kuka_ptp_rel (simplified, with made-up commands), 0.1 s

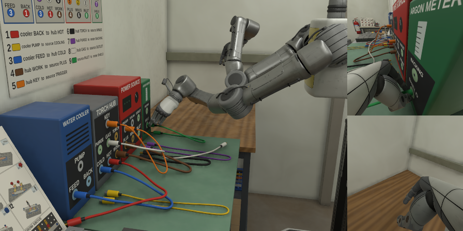R joints 57 -5 49 131 -42 -116 6, 503 -443 293, 37 21 -91, 43 -90 -3, 18, tips 15 27 134, 16 75 136, 7 47 80, -11 43 71. L joints 55 -1 -53 55 -2 -102 154, 765 24 67, 57 -2 -82, 1 -100 3, 0, tips 17 -41 133, 17 -65 135, 7 -47 72, -11 -44 63. Torso joints 741. Base. Camera 330 1410 507, 22 -94 -27, -97 -23 0

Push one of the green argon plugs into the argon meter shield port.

L: PTP_REL {A1 -0.45, A2 0.18, A3 0.03, A4 1.00, A5 -0.31, A6 -0.60, A7 -0.02}
L: SET_middle({middle_x 0.0, middle_y 0.0, middle_z -0.9})
L: SET_ring({ring_x 0.0, ring_y -0.5, ring_z -1.0})
